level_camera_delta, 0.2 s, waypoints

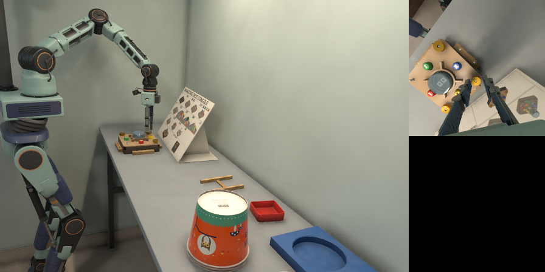R -247 466 1528, 0 100 -1, 12 1 99, 33. Base. Camera 543, 2 31 95, 100 -7 0

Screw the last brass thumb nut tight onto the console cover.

R500480520500462500507 B500500500
